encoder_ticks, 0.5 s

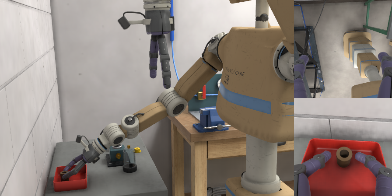R joints 38 14 -38 46 0 -25 130, 658 -281 903, 81 -1 -58, 0 -100 1, 44, tips 0 -30 146, 0 30 146. L joints 153 11 -140 81 -77 64 -131, 394 247 1334, 0 0 -100, 0 -100 0, 126, tips 0 75 146, 0 -74 147. Torso joints 635. Base. Camera 560 1031 1457, -17 -96 -21, -98 18 -4
2483,2207,1612,2571,2049,1767,3527,44,0,-30,146,0,30,146,3785,2169,460,2967,1178,2777,560,126,0,75,146,0,-74,147,635,0,0,2048

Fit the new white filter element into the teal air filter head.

2379,2369,1722,2969,1903,1552,3603,46,0,-32,146,0,31,146,3786,2168,459,2965,1177,2778,559,126,0,75,146,0,-74,147,635,0,0,2048
